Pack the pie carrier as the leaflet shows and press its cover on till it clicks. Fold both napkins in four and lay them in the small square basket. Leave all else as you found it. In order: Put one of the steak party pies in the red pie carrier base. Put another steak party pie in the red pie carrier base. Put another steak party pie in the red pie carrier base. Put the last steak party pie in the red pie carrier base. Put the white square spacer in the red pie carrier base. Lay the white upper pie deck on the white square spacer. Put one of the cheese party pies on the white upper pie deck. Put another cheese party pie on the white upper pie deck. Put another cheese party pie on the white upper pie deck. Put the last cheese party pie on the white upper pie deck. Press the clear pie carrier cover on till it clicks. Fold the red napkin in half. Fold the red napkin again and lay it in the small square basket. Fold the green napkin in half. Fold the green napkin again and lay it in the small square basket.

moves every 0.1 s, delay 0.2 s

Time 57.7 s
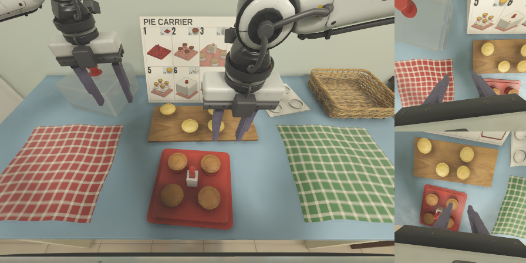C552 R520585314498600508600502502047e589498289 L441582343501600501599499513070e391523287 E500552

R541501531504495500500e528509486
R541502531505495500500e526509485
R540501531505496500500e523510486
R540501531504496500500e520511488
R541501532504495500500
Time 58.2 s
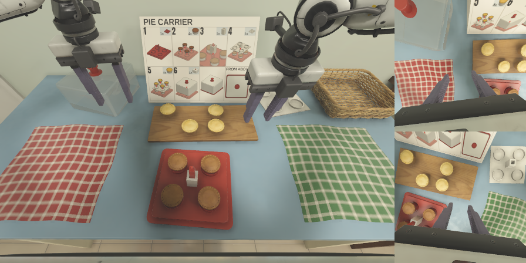C552 R542585331497599515599501511047e605504282 L441582343500600501599499513070e390523287 E500552

R541502532505495500500
R539503533505495500500
R536504535506494500500
R533506537506496500500
R531507540505498500503
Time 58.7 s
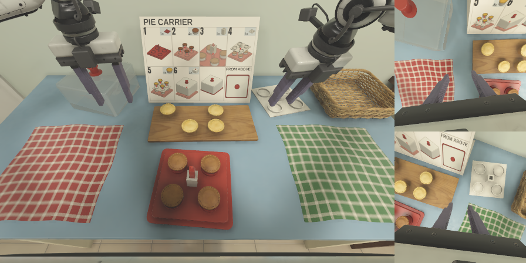C552 R564587348494597522598501520047e615511276 L441582343500600501599499513070e390523287 E500552

R527510542505499500500
R523512544505500501506e489509515
R520513545506501501500
R517514544506501501508
R513514538506500501500
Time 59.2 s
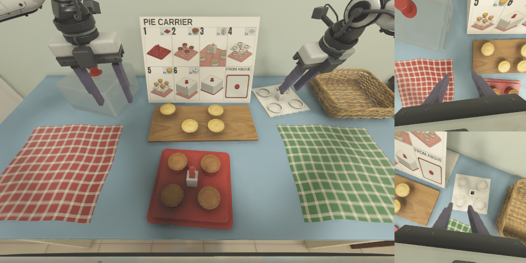C552 R580592371492595531597501524052e613517280 L441582343500600501599500513070e390523287 E500552

R510514532505500501500
R507517522
R504521513502500500500
R501520506
R499516502
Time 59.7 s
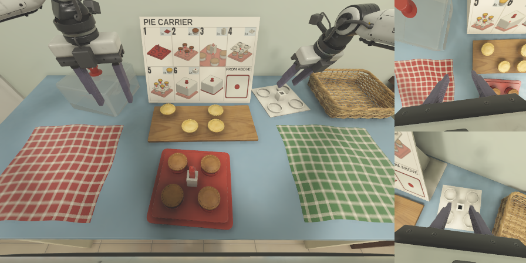C552 R586601387491593537597501523055e606526289 L441582343500600501599500513070e391523287 E500552

R499509501
hold
hold
hold
R500506500500500500496
R500513500
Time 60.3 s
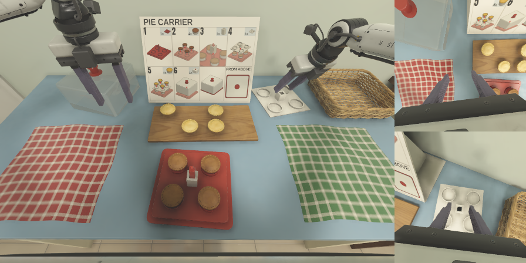C552 R586607388491592538597500524055e604530290 L441582343500600501599500513070e391523287 E500552

R499518500
R499518500500500500496
R500515501
R500511501500500500496
R499506500
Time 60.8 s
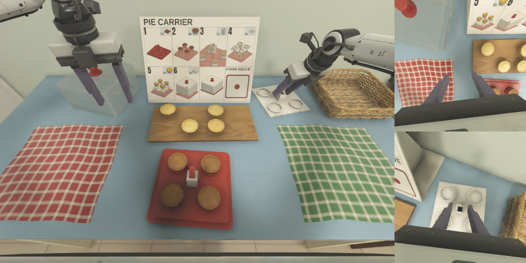C552 R586613388490592538597500524047e604533291 L441582343500600501599500513070e391523287 E500552

hold
hold
hold
R500500500500500500492
hold
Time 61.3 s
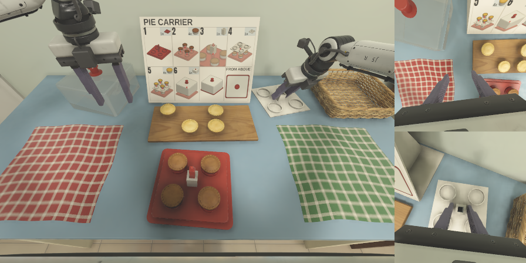C552 R586616389490592538597500524043e603535291 L441582343500600501599500513070e391523287 E500552

R500500500500500500492
hold
R500500500500500500492
hold
hold
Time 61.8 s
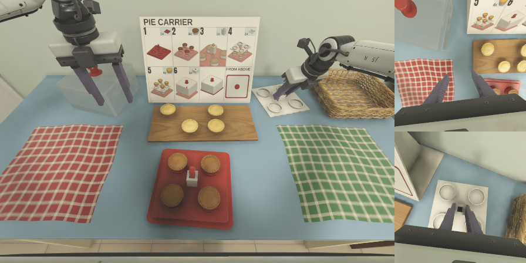C552 R586616389491592538597500523028e603535291 L441582343500600501599500513070e391523287 E500552

hold
R501491500
R501481500
R501474499
R501472496
R502474490
R503477483500498500500
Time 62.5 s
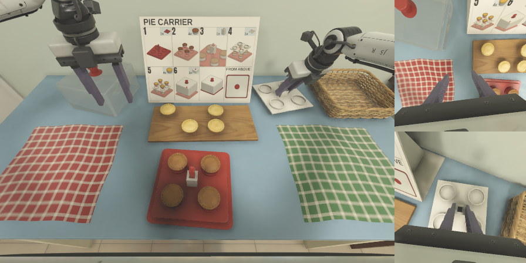C552 R586610388491592538597500524027e604531290 L441582343500600501599500513070e391523287 E500552

R503481473500497500500e523483478
R503483465500497500500
R502483460499496501500
R501483459499496501500
R496484459499496500500
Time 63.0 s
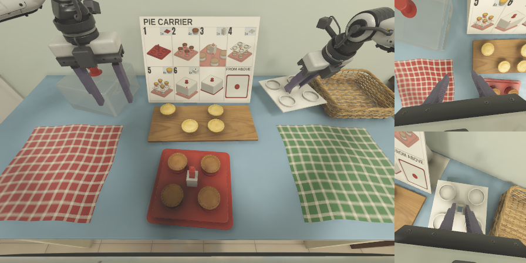C552 R588598377490592538596499527027e615523280 L441582343500600501599499513070e391523287 E500552

R490486459499496500500
R484488463499493500500
R479491467499489500500
R474493470499485501500e506497487
R469494472499483501500e504497491
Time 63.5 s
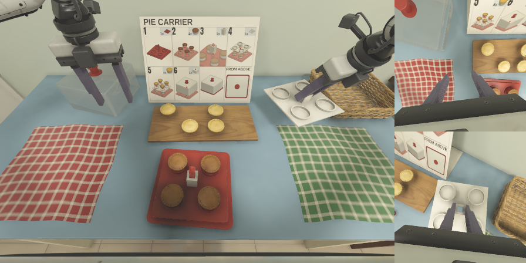C552 R584590355486592537594500535027e627521263 L441582343500600501599499513070e391523287 E500552

R465495472499483500500
R462496472499484500500
R462496473500484500500
R462496473500484500500
R462497473499485501500
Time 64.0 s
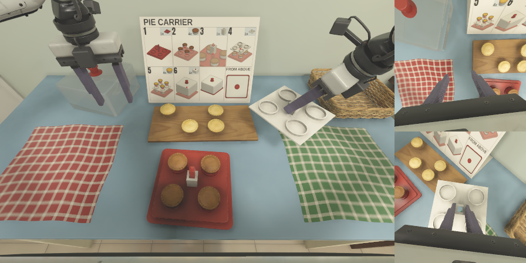C552 R567587339476592531579500561027e629520259 L441582343500600501599500513070e391523287 E500552

R462496473499485501500e494493508
R462496473500485501500e492492510
R462496473500485500500e491491512
R462496473500484500500
R463496474500484501500
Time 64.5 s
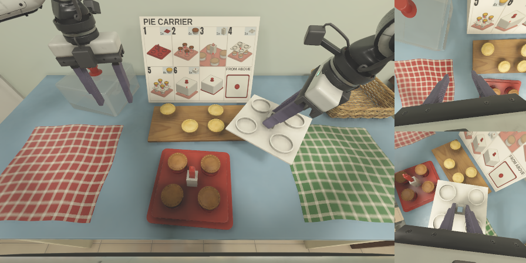C552 R546585325468592523558500581027e626517263 L441582343500600501599500513070e391523287 E500552

R466497476500485501500
R469497478500485500500
R470497480499488500500
R471498483499492501500e483490516
R471499485500494501500
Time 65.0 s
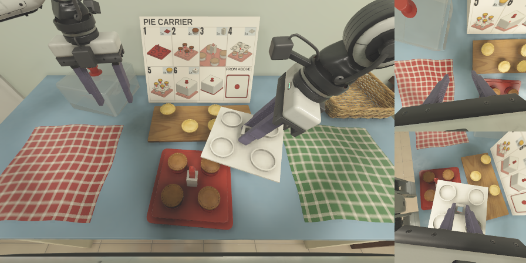C552 R527583311464592513532500595027e619513272 L441582343500600501599500513070e391523287 E500552

R470499485500494500500
R469499485500493500500
R469499486500493501500
R469500487500493501500
R470500487500494501500
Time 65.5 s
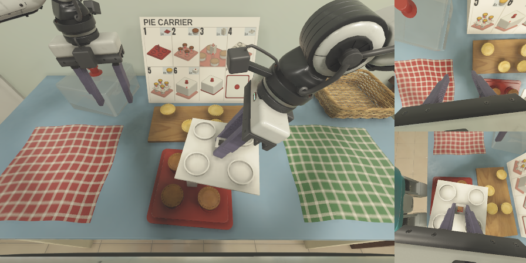C552 R510583302462592507519500598027e608508282 L441583343500600501599500513070e391523287 E500552

R475500490500495500500e477493512
R483503492500496500500e483495508
R490507495
R496510498500499501500
R500507500
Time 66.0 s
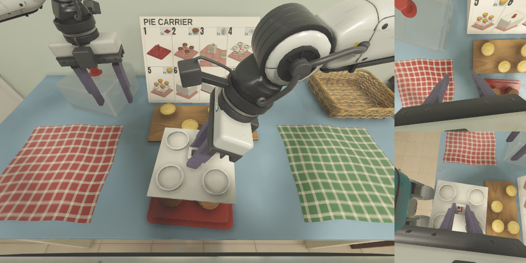C552 R496583296462592503508500600027e595505289 L441582343500600501599500513070e391523287 E500552

R500502500
hold
hold
R500503500
R500506500
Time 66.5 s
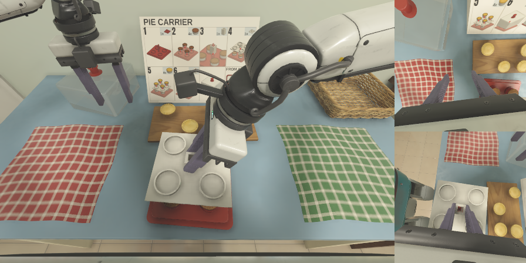C552 R495586296461592502508501600027e594507291 L441582343500600501599500513070e391523287 E500552

R500507500
R500507500
R500508499
R500508499
R500508500
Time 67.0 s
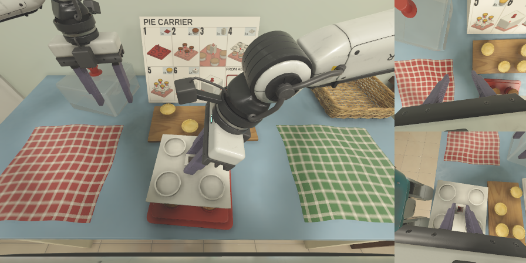C552 R495589296461592502508501600027e594508291 L441582343500600501599500513070e391523287 E500552

R500508500
R500508500
R500507500
R500504500
hold
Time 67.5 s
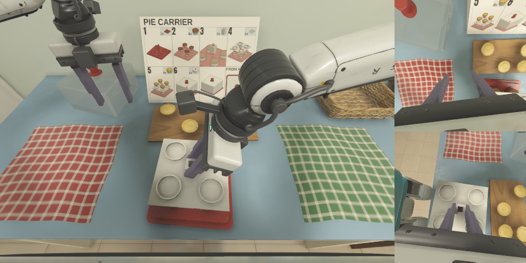C552 R495594296461592502508501600027e593510293 L441582343500600501599500513070e391523287 E500552

hold
R500505500
R500510500
R500511500
R500509500
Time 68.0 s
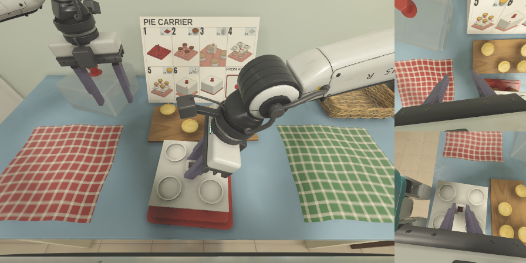C552 R495596296461592502508501600027e593511293 L441582343500600501599500513070e391523287 E500552

R500507500e497500501
R500506500
R500505500
R501504500
R501503500
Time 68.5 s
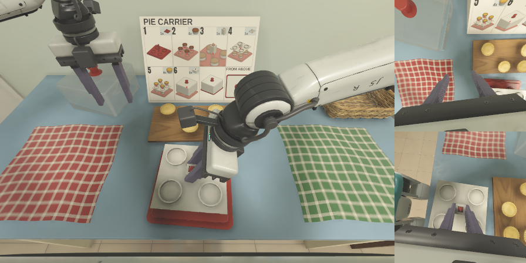C552 R495601296461592502508501600027e591513294 L441582343500600501599500513070e391523287 E500552

hold
hold
R501502500500500499521
R501500500
hold
R500500500
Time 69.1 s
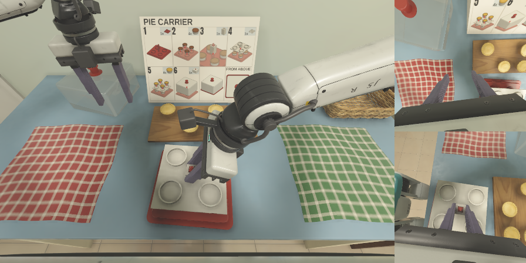C552 R495601296461592503508500600029e591513295 L441582343500600501599500513070e391523287 E500552

hold
hold
R500491500
R500481500
R500472500
R501468501
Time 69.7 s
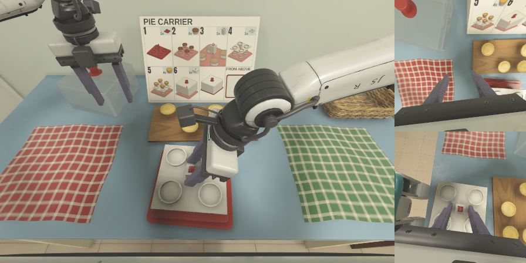C552 R495599296461592503508500600048e591512294 L441582343500600501599500513070e391523287 E500552

R503470508499503499500
R506476516498506497505
R511488526497509494500e496491498
R514500534497512492509e492494502
R516507538497514491500e489498505
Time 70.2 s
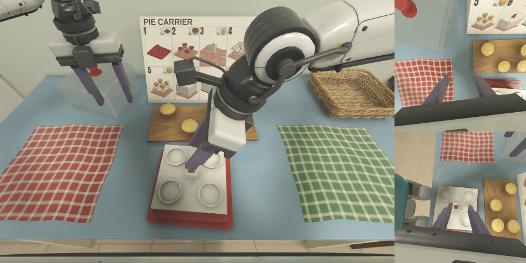C552 R497584301464593503514502599048e594506291 L441582343500600501599500513070e391523287 E500552

R517508538497514491504e487499506
R517508538497514491500e486500506
R516508538497515491504e484501507
R516507538497515491500e482502508
R517507538497514491503e481503508
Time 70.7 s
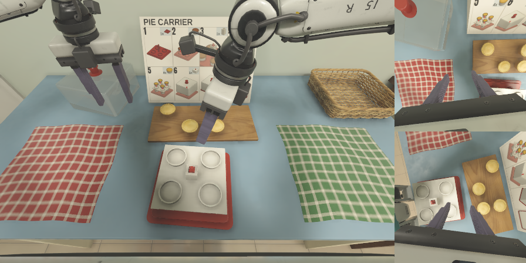C552 R506587321481598504539504592066e588505293 L441582343500600501599500513070e391523287 E500552

R515507534498513492500
R513508529498513492500
R510510523499510494500
R507513516499506496500
R505519511500503498500
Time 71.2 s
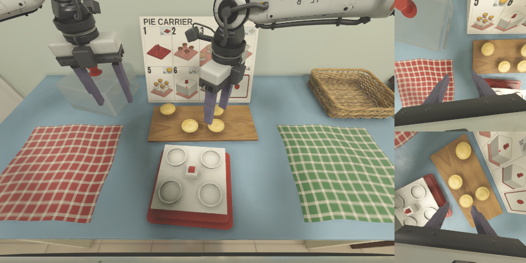C552 R514591339497600500562502579068e577507298 L441582343500600501599500513070e391523287 E500552

R503523507
R501526504
R500526502
R500526500
R500525499
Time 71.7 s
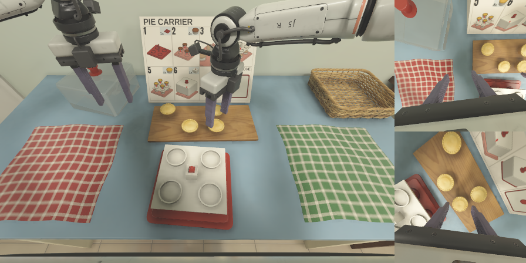C552 R516603344500600500565501576068e574514301 L441582343500600501599500513070e391523287 E500552

R500520500
R500515500
hold
R500502500
R500500500
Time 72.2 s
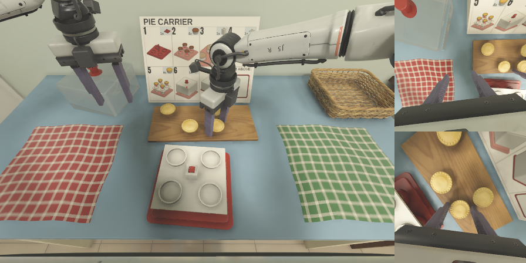C552 R516614344500600500565500576068e573520302 L441582343500600501599500513070e391523287 E500552

hold
R500500500500500500481
hold
hold
hold
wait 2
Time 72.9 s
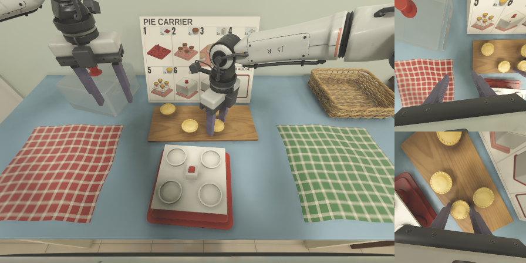C552 R516614344500600500565500576054e573520302 L441582343500600501599500513070e391523287 E500552

hold
hold
R500491500
R500481500
R500472500
R500468500e501481495
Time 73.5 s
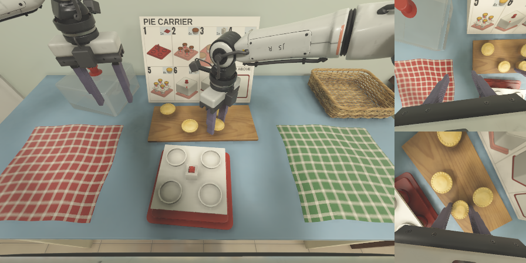C552 R516612344500600500565500576050e573520302 L441582343500600501599500513070e391523287 E500552

R500467500
R500467498
R501472489
R501478479
R501487467
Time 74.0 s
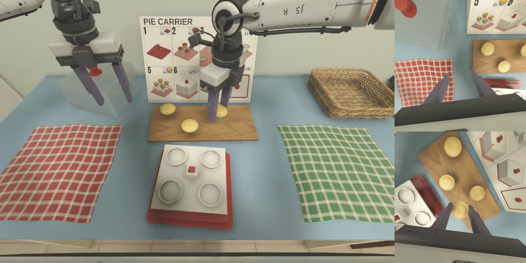C552 R516594343499600500565500576050e574510299 L441582343500600501599500513070e391523287 E500552

R501495457
R502499451
R502500450e513485489
R500500449
R499499449
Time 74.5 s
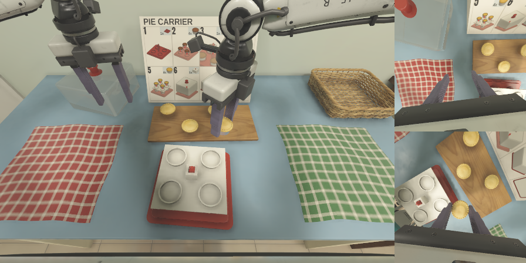C552 R516590322500600501565500576050e583502294 L441582343500600501599499513070e391523287 E500552

R495500450
R490500452
R484501455
R480503460e475489501
R483509470
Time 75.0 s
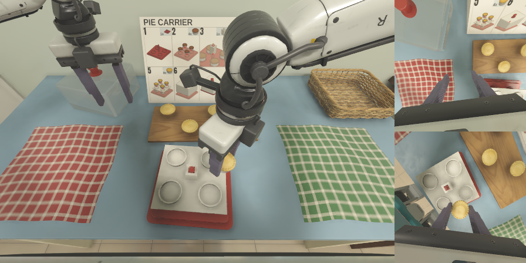C552 R513590295500600501565500576050e584496290 L441583343500600501599500513070e390523287 E500552

R489516481
R494518491499500500500
R498517498
R500514500
R500511500
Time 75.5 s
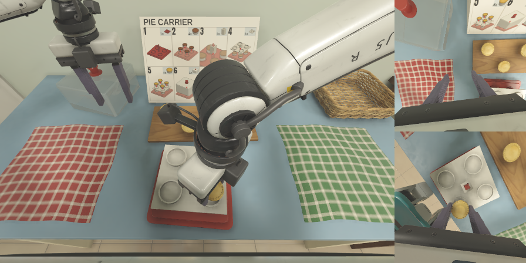C552 R507597283500600500565500576050e573494292 L441582343500600501599500513070e391523287 E500552

R500507500
hold
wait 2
R500500500500500500518
hold
hold
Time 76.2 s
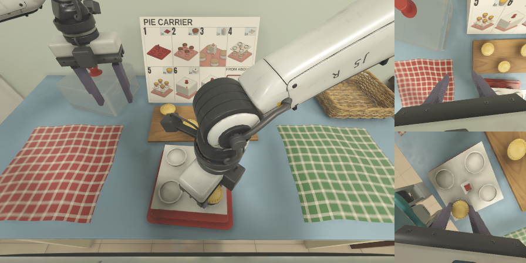C552 R507601283500600500565500576050e571496293 L441582343500600501599500513070e391523287 E500552

hold
hold
hold
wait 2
R500490501
R500480501
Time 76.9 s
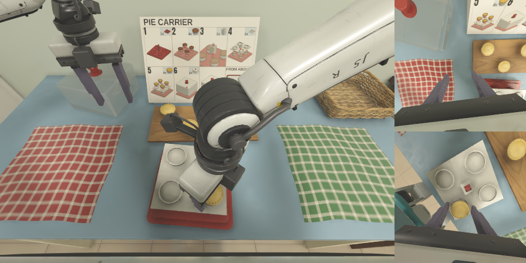C552 R507601283500600500565500576068e571496293 L441582343500600501599500513070e391523287 E500552

R501471503
R502469508
R506477521
R509488535e516504498
R512496545e513508501
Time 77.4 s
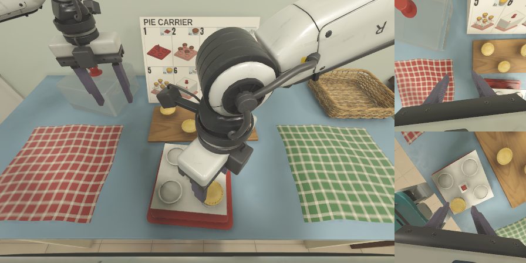C552 R508588286500600500565500576068e576492290 L441582343500600501599499513070e391523287 E500552

R512500549
R511502549500499500500
R509504549501497500500
R507506550501491500500
R504507550501486500500
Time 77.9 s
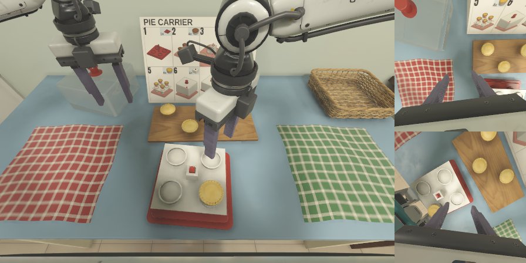C552 R514587311500600499564501577068e583498291 L441582343500600501599500513070e390523287 E500552

R503508550501484500500
R502509550501484500500e483516512
R501509550501485500500
R500509550501485500500
R500509546502485500500
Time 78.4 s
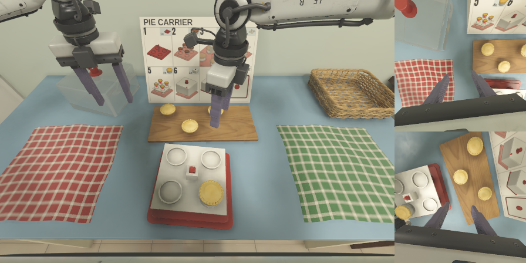C552 R516591338500600499542501591068e578508297 L441583343500600501599500513070e390523287 E500552

R500510541502486500500
R500513531501490500500
R500517521501493500500
R499522513
R499525507
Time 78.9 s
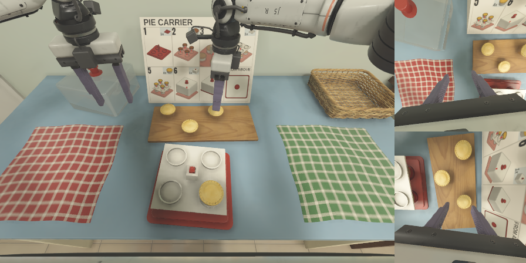C552 R517598359500600498520502598068e566519303 L441583343500600501599500513070e391523287 E500552

R500527503
R500527502
R499522501
R499516500
R500509499
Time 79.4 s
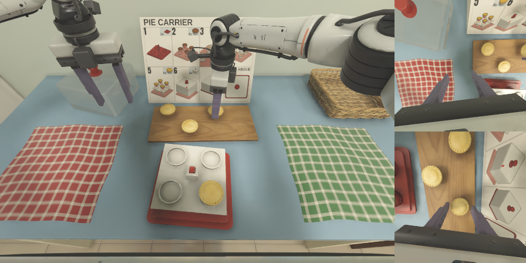C552 R517611362500600499518501598068e562528304 L441583343500600501599500513070e390523287 E500552

R500503500
hold
hold
R500500500500500500482
hold
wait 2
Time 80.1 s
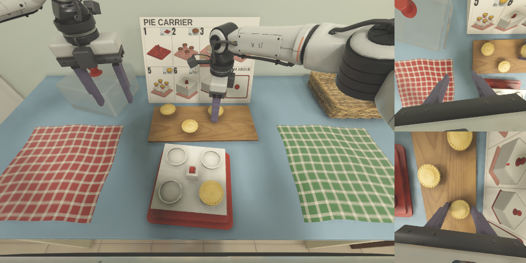C552 R517615362500600500518500598068e562530305 L441583343500600501599500513070e391523287 E500552

hold
hold
hold
hold
R500491500500500500497
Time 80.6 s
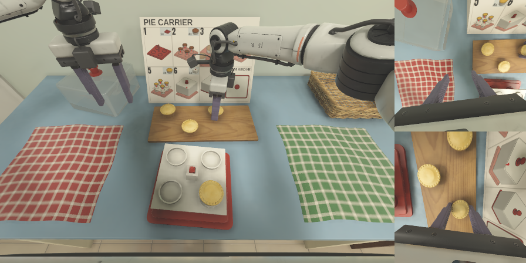C552 R517615362500600500518500598051e562530305 L441583343500600501599500513070e391523287 E500552

R500481500500500500496
R499473500500500500509
R500470499
R500468500
R500469499
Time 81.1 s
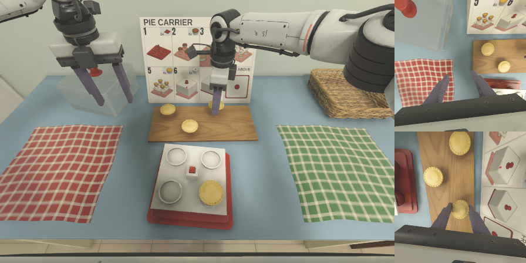C552 R516606362500600500518500598050e563527304 L441583343500600501599500513070e390523287 E500552

R499472492
R498476484500499500500
R497485473500498500500e517480494
R495494463500498500500e521480492
R494499456499498500500
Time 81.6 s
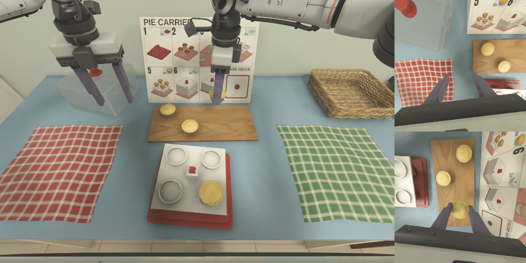C552 R516591357500600500517500599050e566517303 L441583343500600501599499513070e391523287 E500552

R493500453499498500500
R493500452499497500500
R493500452499497500500
R493500452499497500500
R493500453499498500500
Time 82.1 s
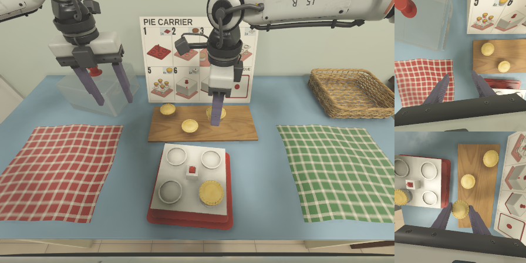C552 R513590333500600501512499599050e577509298 L441582343500600501599499513070e391523287 E500552

R494500457499498500500e504489494
R495503463499497500500
R496510473
R497516483
R499518492
